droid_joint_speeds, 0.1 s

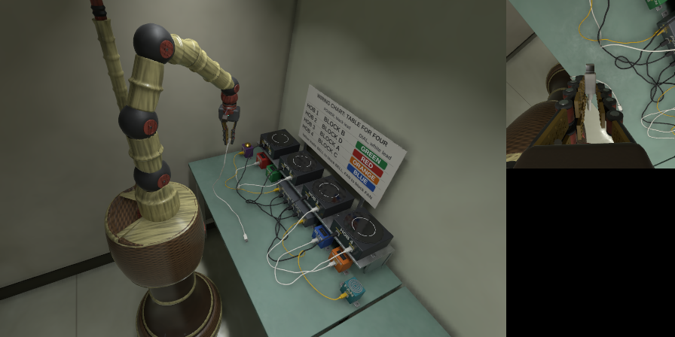R joints -37 -1 17 114 0 50 -28, 387 272 409, 0 0 -100, 91 -42 0, 15. Torso joints 381. Base. Camera 124 -779 1164, 27 71 -65, 95 -30 7

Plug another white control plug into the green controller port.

[-0.20, 0.36, 0.17, -0.18, 0.02, -0.42, 1.02, 0.99, 0.000, 0.000, 0.000, 0.00]
